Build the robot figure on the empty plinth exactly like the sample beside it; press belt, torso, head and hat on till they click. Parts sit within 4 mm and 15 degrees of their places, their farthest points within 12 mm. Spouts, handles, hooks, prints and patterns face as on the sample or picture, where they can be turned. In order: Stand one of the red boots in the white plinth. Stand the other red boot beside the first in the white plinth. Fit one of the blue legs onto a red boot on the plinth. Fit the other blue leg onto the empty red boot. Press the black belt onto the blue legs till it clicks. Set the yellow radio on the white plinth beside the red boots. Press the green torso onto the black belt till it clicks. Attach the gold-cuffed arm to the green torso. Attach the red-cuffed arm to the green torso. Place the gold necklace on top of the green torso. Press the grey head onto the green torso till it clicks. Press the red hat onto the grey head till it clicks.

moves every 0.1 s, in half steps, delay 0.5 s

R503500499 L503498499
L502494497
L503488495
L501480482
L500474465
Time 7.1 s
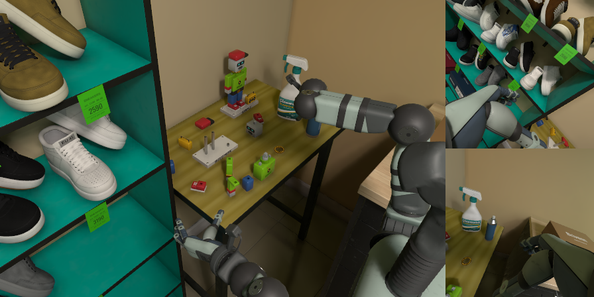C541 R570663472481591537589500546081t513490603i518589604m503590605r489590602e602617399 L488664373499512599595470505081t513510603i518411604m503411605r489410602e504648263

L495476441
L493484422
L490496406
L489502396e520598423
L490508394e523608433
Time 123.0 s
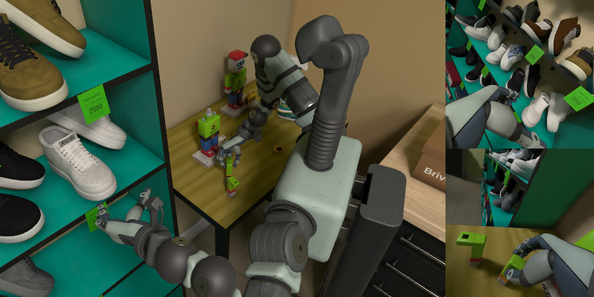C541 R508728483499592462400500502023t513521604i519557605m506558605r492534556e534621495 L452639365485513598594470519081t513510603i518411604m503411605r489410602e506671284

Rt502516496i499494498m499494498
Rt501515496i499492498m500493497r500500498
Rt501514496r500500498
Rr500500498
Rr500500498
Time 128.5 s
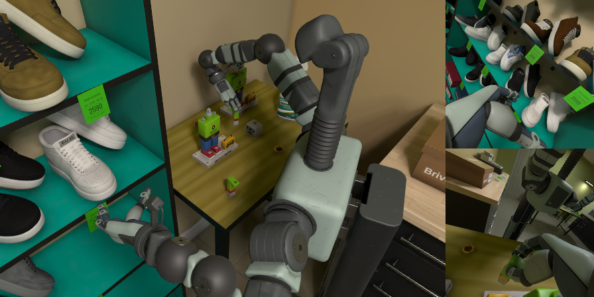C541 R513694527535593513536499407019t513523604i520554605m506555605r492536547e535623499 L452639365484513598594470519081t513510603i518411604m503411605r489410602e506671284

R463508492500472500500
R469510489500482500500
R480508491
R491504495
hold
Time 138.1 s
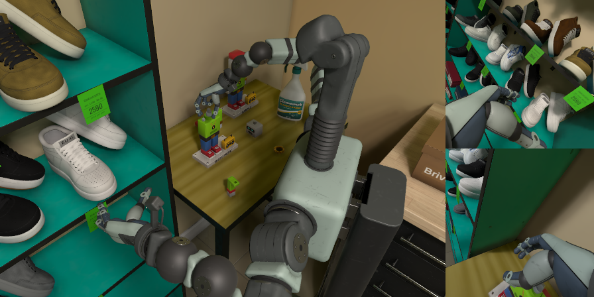C541 R488680493487595471408500540035t513516605i520563606m505563605r492534555e583629516 L452639365485513598594470519081t513510603i518411604m503411605r489410602e506671284

R506508482501540498500
R507508481501540498500
R505506480500538500500
R507508481500538500500
R506508482500540500500
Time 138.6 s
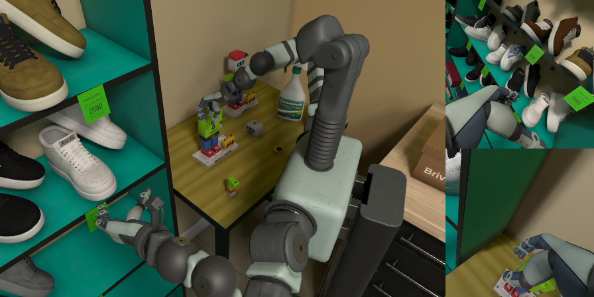C541 R489682488478595478430500572035t513516605i520563606m505563605r492534555e575619510 L452639365484513598594470519081t513510603i518411604m503411605r489410602e506671284

R507510483500540500500
R505510484500538500500
R507510483498538499500e451474434
R507508483498540499500e455476431
R507508483500540500500e456484437
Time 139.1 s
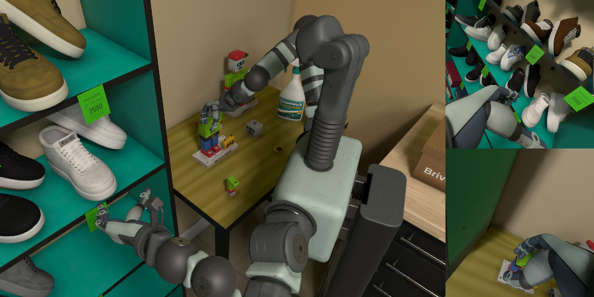C541 R490684484473595487456500590035t513516605i520563606m505563605r492534555e561606496 L452639365484513598594470519081t513510603i518411604m503411605r489410602e506671284

R507510483500538500500e459488436
R506510485500538500500e464490435
R506510485500538500500e464496444
R506510485498538499500e466502452
R508512486498538499500e471502446
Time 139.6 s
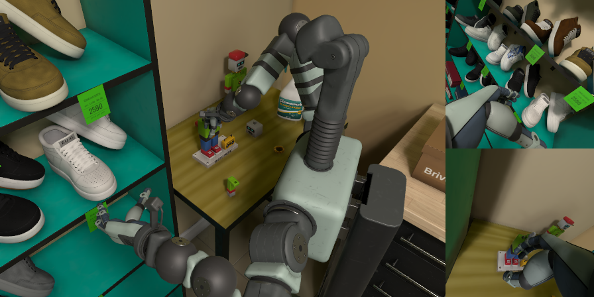C541 R491687479471596497490501600035t513516605i520563606m505563605r492534555e548600479 L452639365484513598594470519081t513510603i518411604m503411605r489410602e506671284

R508512486498538499500e471506450
R508510486500538500500e469512466
R508510486498538499500e469516470
R508512486498538499500e474512461
R508512486498538499500e475514464
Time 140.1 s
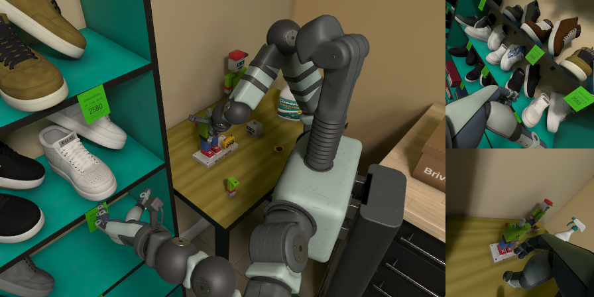C541 R492690475473596506525501597035t513516605i520563606m505563605r492534555e540599464 L452639365485513598594470519081t513510603i518411604m503411605r489410602e506671284

R508512486500538500500
R509516484500538500500
R512524479498536499500
R515524479498530499500
R510514487500518500500
